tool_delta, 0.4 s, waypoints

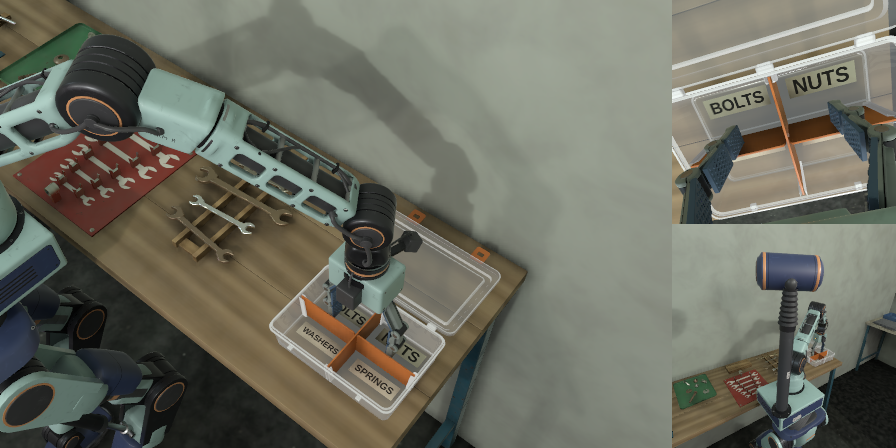R 41 1002 579, 0 100 0, 78 0 -63, 102. Base. Camera 1851, 0 79 62, 100 0 0

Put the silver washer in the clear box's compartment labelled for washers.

R500500500500500500536
